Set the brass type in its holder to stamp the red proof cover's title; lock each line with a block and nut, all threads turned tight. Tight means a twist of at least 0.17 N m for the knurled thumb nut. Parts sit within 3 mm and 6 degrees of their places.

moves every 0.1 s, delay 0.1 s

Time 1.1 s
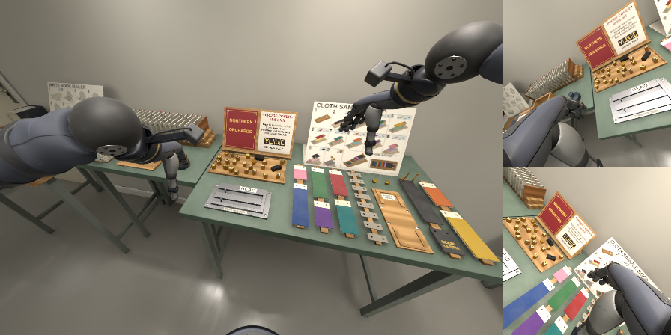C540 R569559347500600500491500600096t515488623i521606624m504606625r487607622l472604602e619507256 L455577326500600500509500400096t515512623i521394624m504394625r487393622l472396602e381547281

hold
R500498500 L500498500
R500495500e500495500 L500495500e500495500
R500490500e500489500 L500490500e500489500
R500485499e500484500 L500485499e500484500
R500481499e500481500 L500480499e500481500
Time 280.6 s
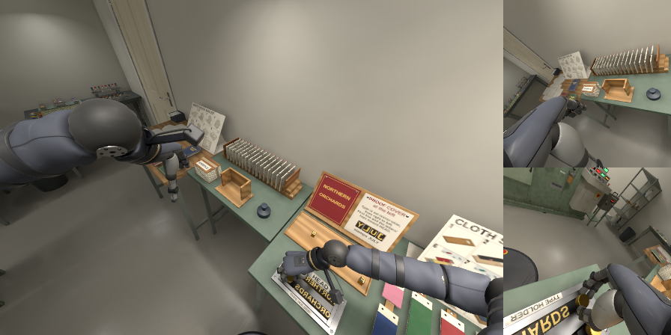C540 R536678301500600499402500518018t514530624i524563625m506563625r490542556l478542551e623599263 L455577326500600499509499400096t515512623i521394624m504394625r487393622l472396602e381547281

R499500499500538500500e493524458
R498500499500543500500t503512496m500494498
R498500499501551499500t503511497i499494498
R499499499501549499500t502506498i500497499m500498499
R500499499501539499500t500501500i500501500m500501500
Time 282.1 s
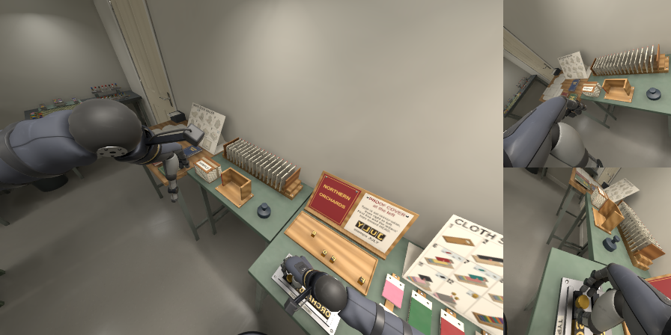C540 R536677301501600500453500588028t515525624i524568625m506568626r490541561l479540555e613617234 L455577326500600500509500400096t515512623i521394624m504394625r487393622l472396602e381548281

R503500501499455501500r500500502l500499504
R501499501500459500500r500500502l500500502
R500499500500461500500r500500502
R500499500499462501500
R501499500499461501500r500499501
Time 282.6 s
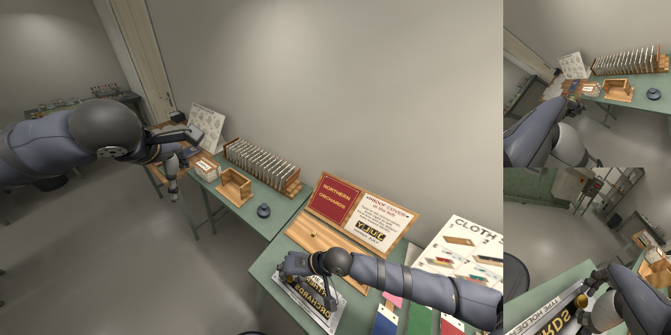C540 R536678301501600501403501523028t515525624i524568625m506568626r490541565l478539559e623599261 L455577326500600500509500400096t515512623i521394624m504394625r487393622l472396602e381547281

R500500500500455500500r500499501
R499500500500448500500
R498499501499444500500
R498499500499442500500
R499500500500442500500
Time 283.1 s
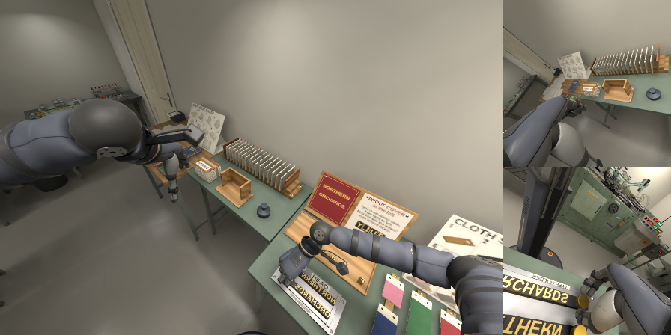C540 R536677301500600501421500439028t515525624i524568625m506568626r490540566l479539559e613601278 L455577326500600500509500400096t515512623i521394624m504394625r487393622l472396602e381547281

R500500500500442499500
R500500500500442499500
R499500500500442499500
R499500500500442499500
R500500501501443499500t500501500i500498500m500498500e470494522
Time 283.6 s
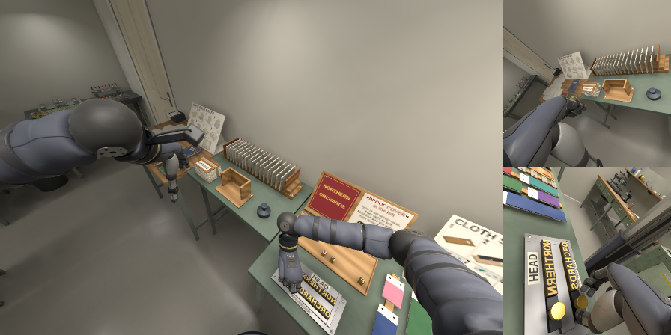C540 R536677301499600500519500402028t515525624i524568625m506568626r490540566l479539559e594604295 L455577326500600500509500400096t515512623i521394624m504394625r487393622l472396602e381547281

R499503500501451499500t500505500i500495500m500494500e474487523
R499507500501462499500i500495500e476482523
R500506500500478499500t500504500i500496500e484486516
R501502501500494499500t501505499i499497499m500497499e494494506
R501501500500508500500t502514496i499493498m499493497r500500498l500500498
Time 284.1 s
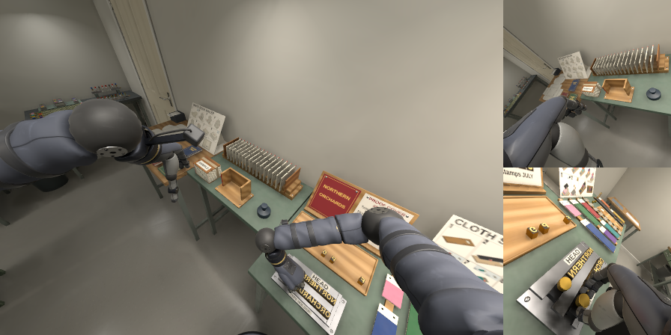C540 R536679301500600500583500445020t515529624i524564626m506563626r490540566l479539559e582598306 L455577326500600500509500400096t515512623i521394624m504394625r487393622l472396602e381548281

R501501500500519500500t502520493i498490496m499490495r500500497l501500497
R501501500500533500500t502518494i499491497m500491496r500500497
R501501500500546500500i499491497r500500497l501501497
R501500500500553500500r500500497
R501500500500555501500t503518495m499491497r500500497l500500498
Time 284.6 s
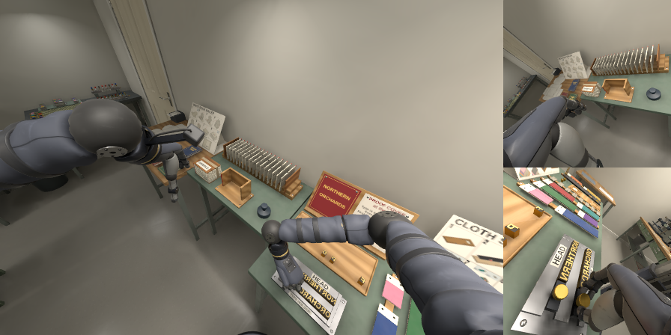C540 R536680301500600500549500413017t514530624i524563625m506562625r490540562l479539556e588599302 L455577326500600500509500400096t515512623i521394624m504394625r487393622l472396602e381548281

R501500500500555501500t504529488i497485495m499486494r500500497l500500498
R501500499500555500500t505535484i496482493m499483492l500500498
R501500499500555500500r500501498l500501498
R501500499500555501500t506535484i497482493m499483492
R501500499500556501500r499501498l500501499
